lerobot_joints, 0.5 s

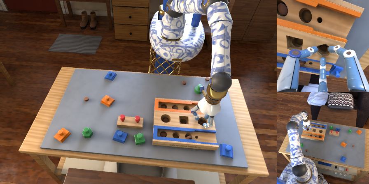R joints -27 58 -23 70 23 57 -73, 624 148 69, 0 0 -100, 26 97 0, 34, tips 0 -25 146, 22 12 146, -21 12 146. Torso joints 538. Base. Camera 1153 -103 843, -65 -6 -76, -10 100 1
{"j1.pos": -27.3, "j2.pos": 57.8, "j3.pos": -22.8, "j4.pos": 69.7, "j5.pos": 23.0, "j6.pos": 56.9, "j7.pos": -73.4, "grip.pos": 24, "thumb_x.pos": 0.0, "thumb_y.pos": -25.1, "thumb_z.pos": 146.2, "index_x.pos": 22.0, "index_y.pos": 12.4, "index_z.pos": 146.3, "middle_x.pos": -21.0, "middle_y.pos": 11.9, "middle_z.pos": 146.2, "t1.pos": 538.0, "forward.pos": 0.0, "left.pos": 0.0, "turn_left.pos": 0.0}

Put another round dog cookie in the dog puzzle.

{"j1.pos": -27.9, "j2.pos": 55.5, "j3.pos": -23.0, "j4.pos": 71.6, "j5.pos": 22.5, "j6.pos": 57.3, "j7.pos": -73.2, "grip.pos": 27, "thumb_x.pos": 0.0, "thumb_y.pos": -27.3, "thumb_z.pos": 146.2, "index_x.pos": 22.9, "index_y.pos": 13.2, "index_z.pos": 146.3, "middle_x.pos": -22.9, "middle_y.pos": 13.3, "middle_z.pos": 146.2, "t1.pos": 538.0, "forward.pos": 0.0, "left.pos": 0.0, "turn_left.pos": 0.0}
